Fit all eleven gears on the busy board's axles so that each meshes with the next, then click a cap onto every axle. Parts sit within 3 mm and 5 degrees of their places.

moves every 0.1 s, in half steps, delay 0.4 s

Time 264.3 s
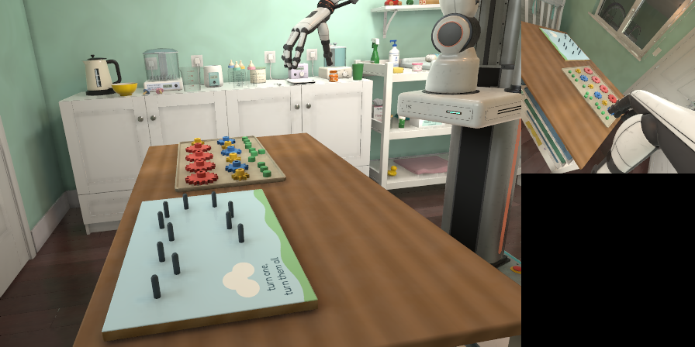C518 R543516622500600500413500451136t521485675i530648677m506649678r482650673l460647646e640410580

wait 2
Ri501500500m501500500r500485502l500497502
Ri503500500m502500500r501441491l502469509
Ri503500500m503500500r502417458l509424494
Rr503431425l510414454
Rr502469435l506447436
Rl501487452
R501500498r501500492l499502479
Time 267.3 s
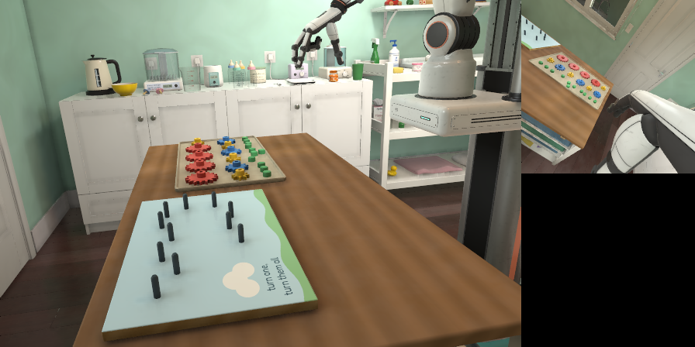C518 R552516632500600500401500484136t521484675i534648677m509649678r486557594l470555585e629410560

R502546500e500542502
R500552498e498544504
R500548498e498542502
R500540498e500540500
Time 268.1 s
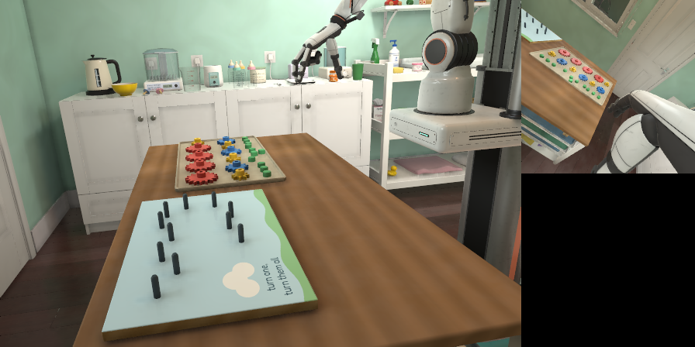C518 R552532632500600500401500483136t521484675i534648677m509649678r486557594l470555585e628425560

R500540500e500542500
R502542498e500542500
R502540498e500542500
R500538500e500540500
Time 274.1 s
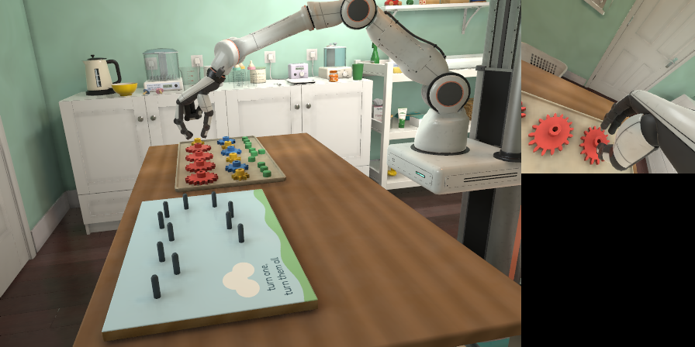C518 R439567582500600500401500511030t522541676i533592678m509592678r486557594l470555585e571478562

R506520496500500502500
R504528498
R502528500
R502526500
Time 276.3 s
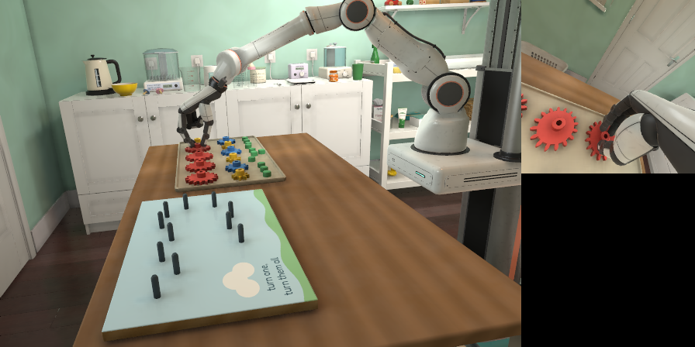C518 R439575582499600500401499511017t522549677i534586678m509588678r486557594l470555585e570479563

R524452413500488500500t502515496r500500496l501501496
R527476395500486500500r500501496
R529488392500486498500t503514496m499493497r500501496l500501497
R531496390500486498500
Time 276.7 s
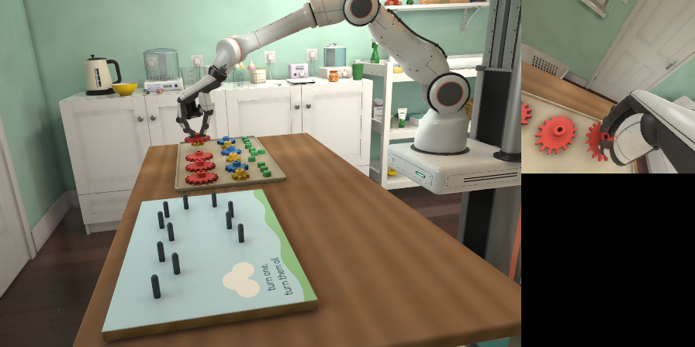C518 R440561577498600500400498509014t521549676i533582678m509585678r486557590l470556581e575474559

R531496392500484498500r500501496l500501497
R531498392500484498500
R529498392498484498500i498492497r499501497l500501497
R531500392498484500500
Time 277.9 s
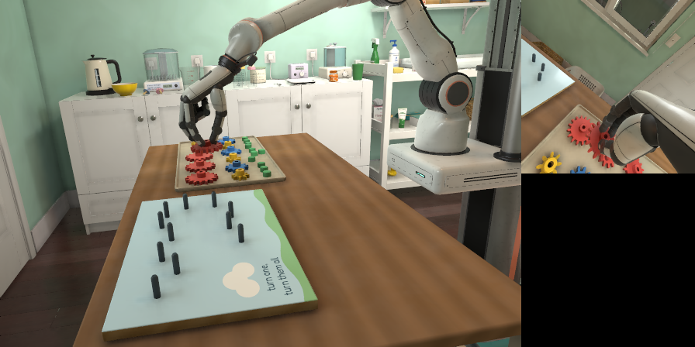C518 R458557507499600501403499474013t521549676i534582678m508584678r485560580l469559572e587464539

R529498392498484500500
R529498392498484500500
R529496394498484500500
R529498396498484500500
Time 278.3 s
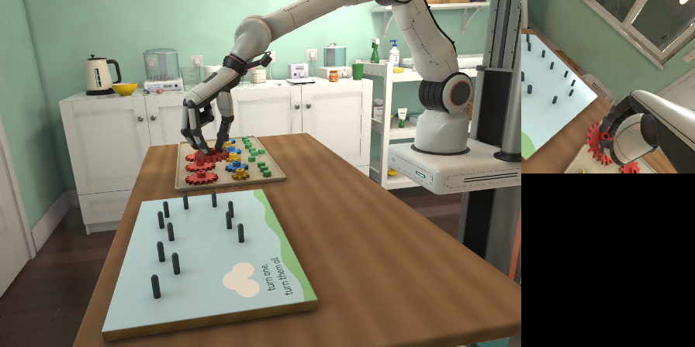C518 R464557484500600501407500462013t521549676i534582678m508584678r485560580l469559572e588465532

R529498394498484500500
R529498394498484500500
R529498396498484500500
R529498396498484500500
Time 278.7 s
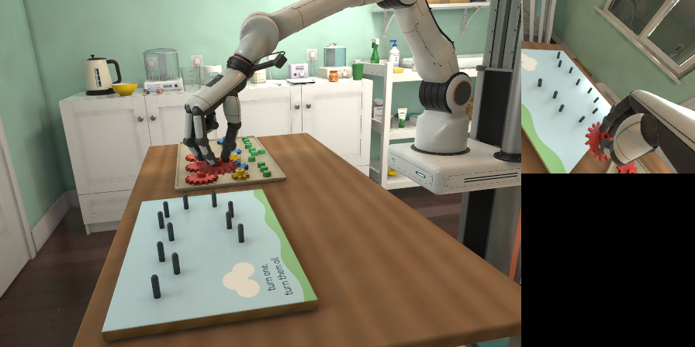C518 R470557460500600501413500451013t521549676i534582678m508584678r485560580l469559572e587469524

R529496394496486500500t504514496i498491497r500501499
R527498397496488500500
R525498401498488500500
R524502415498490500500
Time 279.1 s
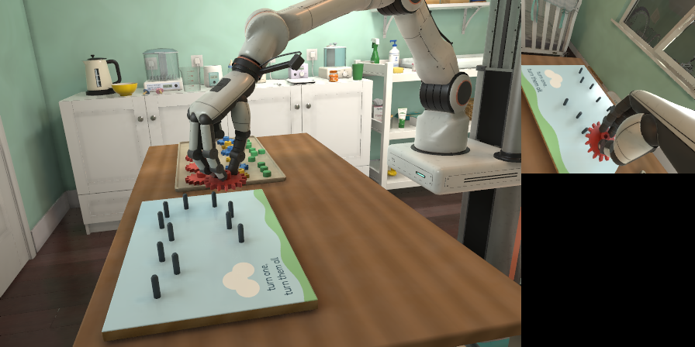C518 R476557436500600501419501441013t521549676i534582678m508584678r485560580l469559572e584474514

R519506435498492500500
R512510461
R505510482496498502500
R502506496
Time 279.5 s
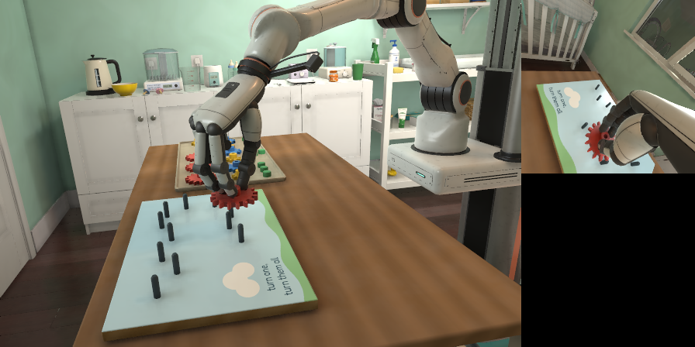C518 R482557413500600501426501433013t522549676i534582678m508584678r486561579l469559572e582484504

R502500502498500500500
hold
hold
R500498502
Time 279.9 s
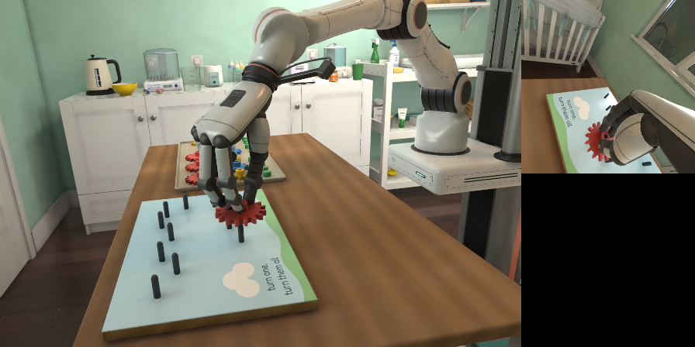C518 R484560405500600500428500431013t522549676i534582678m508584678r486561579l469559572e581487501

hold
R498502504496500498500
R496508506488500497500
R496512506488500497500
R498510504
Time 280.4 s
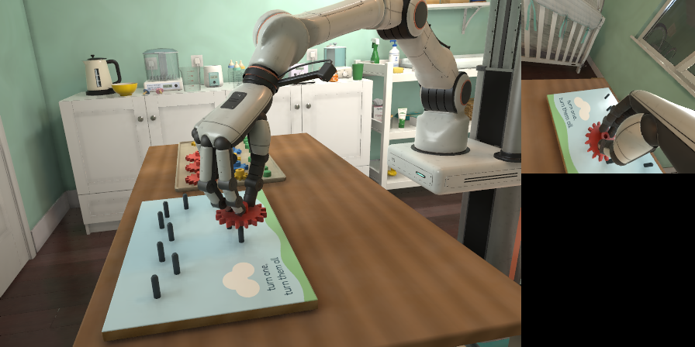C518 R484560405500600500428500431013t522549676i534582678m508584678r486561579l469559572e581487501

R500508502
R502510502498500500500
R502514502
R500516502
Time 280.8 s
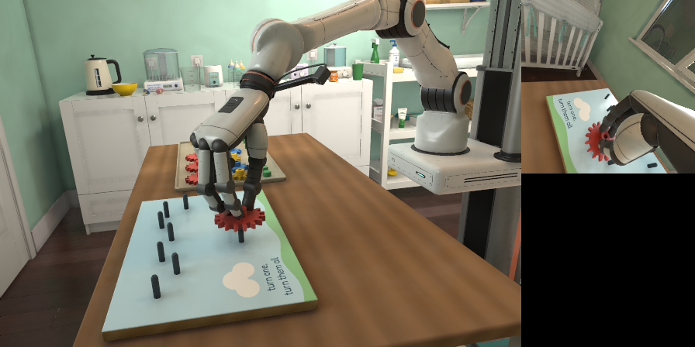C518 R483562405502600494428497431013t522549676i534582678m508584678r486561579l469559572e580486502

R500518502
R502520502m500496499
R502518502
R502514502
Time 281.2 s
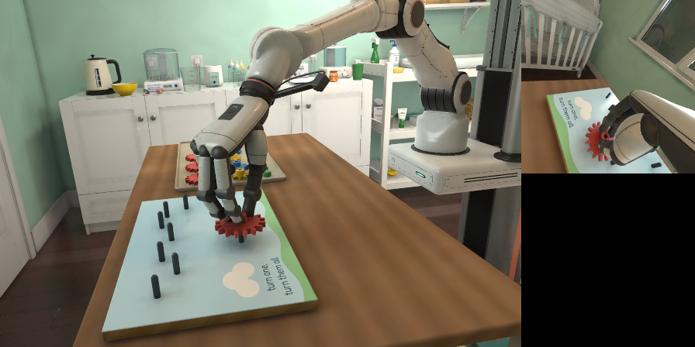C518 R483565405502600493428497431013t522549676i534582678m508584677r486561579l469559572e580486502

R502510502
R500506502
R500502502
hold
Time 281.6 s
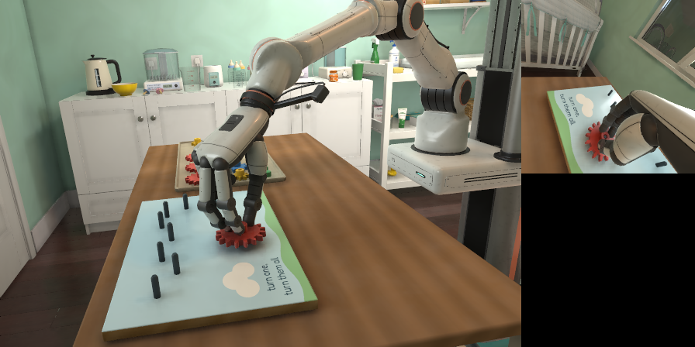C518 R483570405502600493428497431013t522549676i534582678m509584678r486561579l469559572e580487502

hold
Rt501507498i499495498m500498499
Rt500499500i500499500m500499500
Ri500501500m500501500
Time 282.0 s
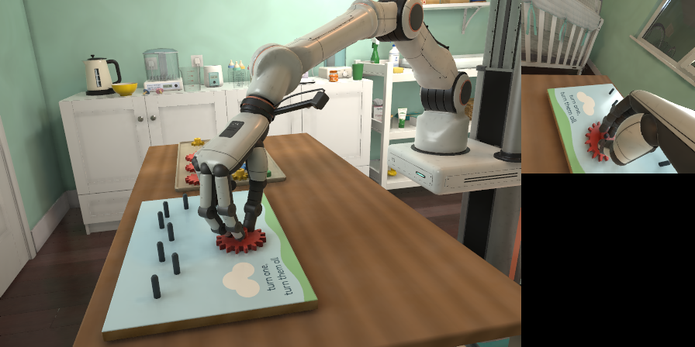C518 R483572405502600493428497431013t522549676i534582678m509584678r486561579l469559572e579488502

Rt500499500i500502500m500502500
Rt500499500i500503500m500503500
Rt500498500i500503500m500503500
Rt500492500i499508500m500507500r500498505l501498503
Rt500491500m500505500l501497505
Rt500492500r500496506l501497508
Rt500495500i500501500r500499508l500499505
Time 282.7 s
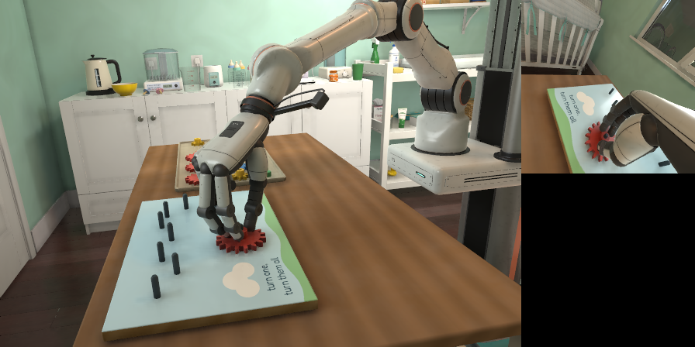C518 R483572405502600493428497431019t522546677i534586678m509587678r486561579l469559572e579488502

R502488502r500499506l500500504
R502470502t500499500r500501505l501500502
R499454514t500503500r500500503l501500502
R492448538500504500500t500504500r500500503l501500502
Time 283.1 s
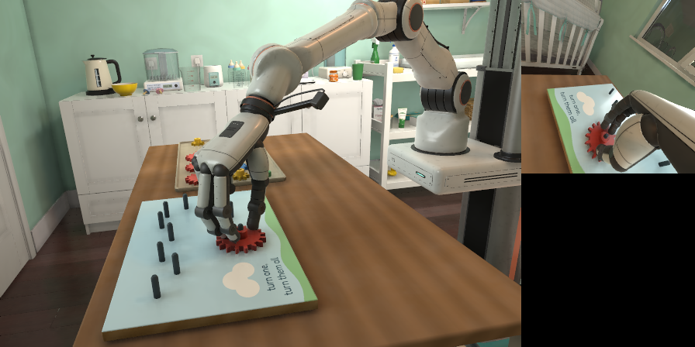C518 R483572405502600493428497431033t521538676i533593678m509592678r486557587l469556580e579488502

R485458567502508500500l500500502
R480476589502510500500
R475492603500512498500
R476498609500512498500
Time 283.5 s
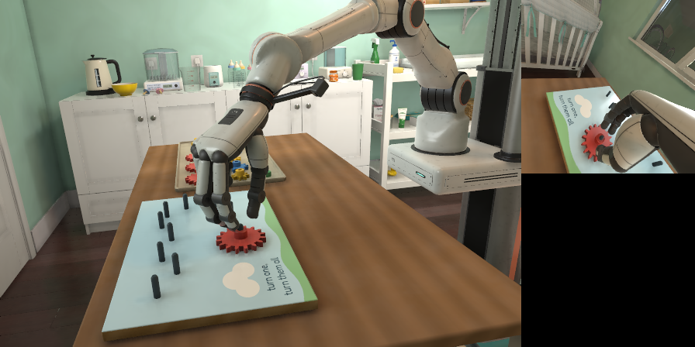C518 R482564409502600493427497432032t522539676i534592678m509592678r486557593l470556583e581484504

R475498607502512500500
R477498607504514500500
R477498605504514498500
R475498607504514500500
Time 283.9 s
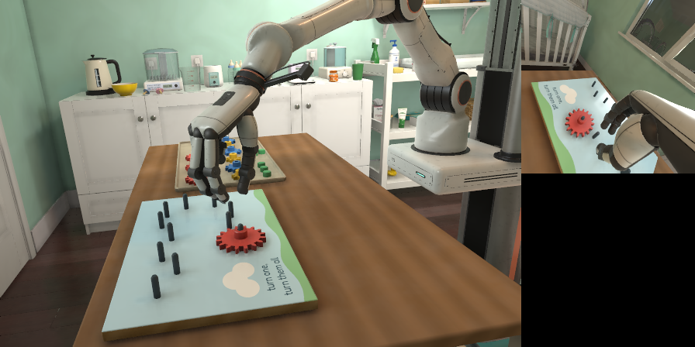C518 R477561430501600493421497438031t522540676i534592678m509592678r486557594l469556584e583475515

R475498607502514500500
R475498607502516500500
R475498607504516500500
R475498605504514498500
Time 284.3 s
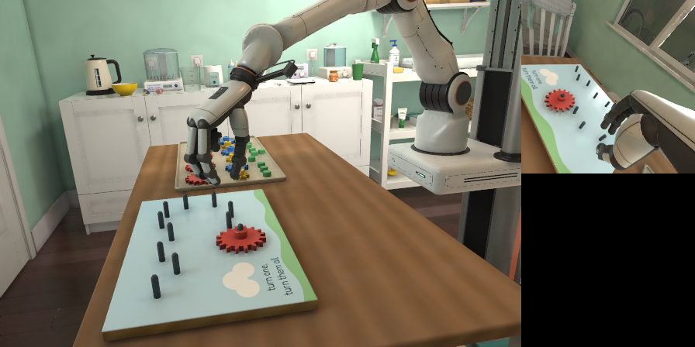C518 R471561453501600494415497447031t522540676i534592678m509592678r486557594l469556584e585470524

R475498605504514498500
R475498605502516500500
R477496605502516500500
R475498607504516500500
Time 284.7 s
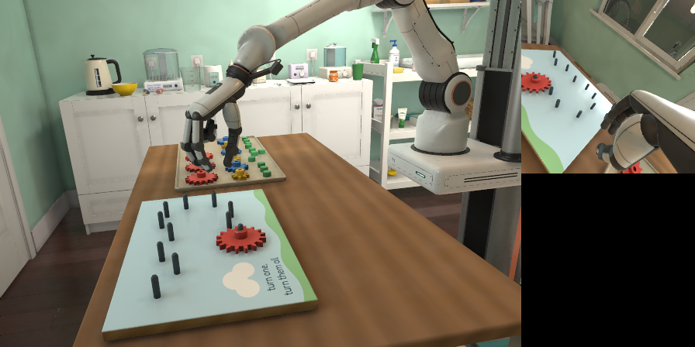C518 R466561476501600495410498457031t522540676i534592678m509592678r486557594l469556584e586466531

R475498605504516500500
R475500603502516500500
R475498605502516500500
R475498605504516500500
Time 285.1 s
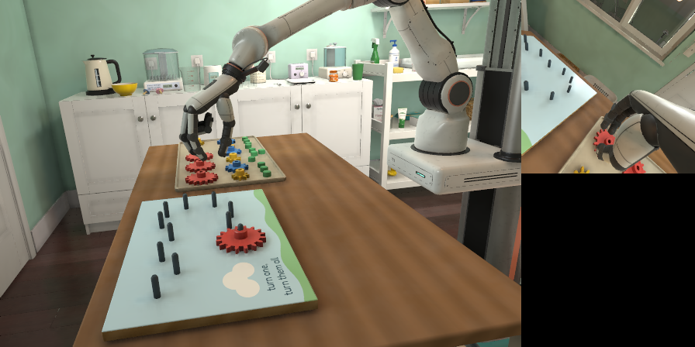C518 R460561500500600496405499468031t522540676i534592678m509592678r486557594l469556584e586465538

R475498605504516502500
R475498605504516502500
R477498605502516500500
R475498605502516500500
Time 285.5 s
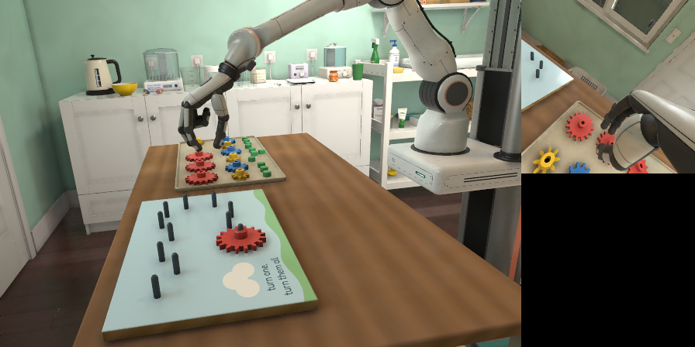C518 R455561522500600496402500480031t522540676i534592678m509592678r486557594l469556584e584466545

R475500605504516500500
R475498603504516500500
R477498603502514502500
R475496605502514502500
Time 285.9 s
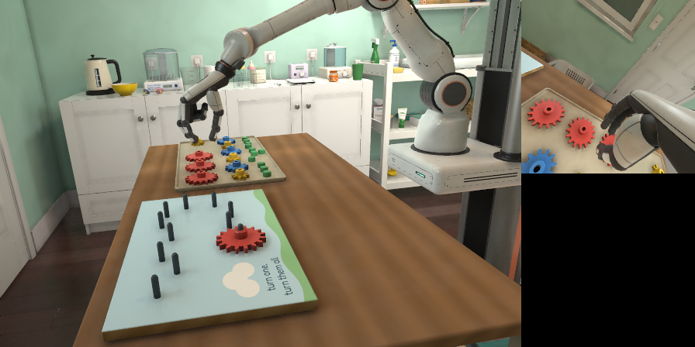C518 R449561546500600497400500492031t522540676i534592678m509592678r486557594l469556584e581468551

R475498605502514500500
R475498603504514502500
R477502601504514502500
R477504599502512502500
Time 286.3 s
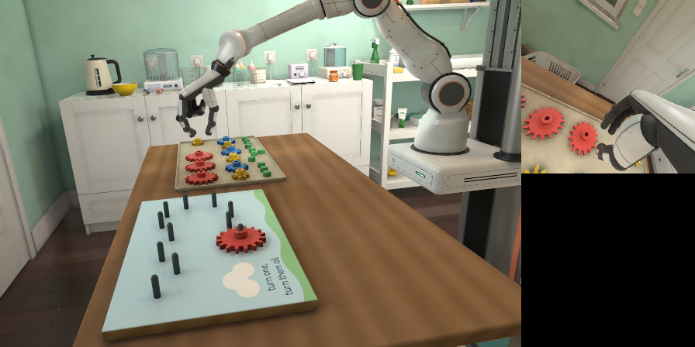C518 R444561569500600498400500504031t522540676i534592678m509592678r486557594l469556584e576473558

R480516587502510502500
R485528563502508502500
R492530536502506502500
R497526516
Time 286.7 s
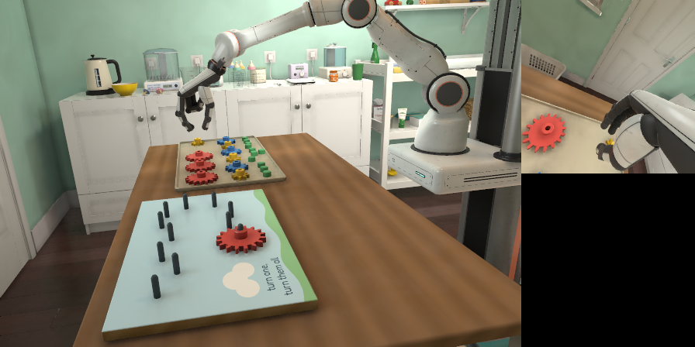C518 R438562592500600499401501514031t522540676i534592678m509592678r486557594l469556584e570480566

R500514502
hold
hold
hold
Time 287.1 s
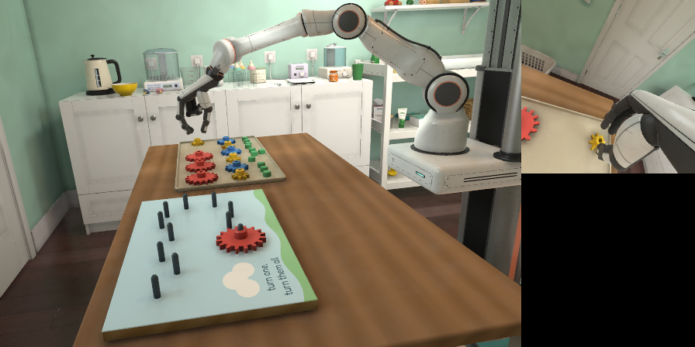C518 R436568602500600499402500518031t522540676i534592678m509592678r486557594l469556584e566486570

hold
R504512500
R506526500500500502500
R504528500
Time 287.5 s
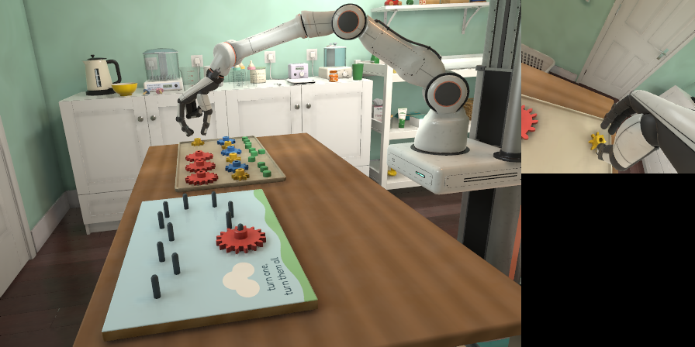C518 R436569601500600500402500518031t522540676i534592678m509592678r486557594l469556584e567486570

R502516500
R502508500
R502504498
hold
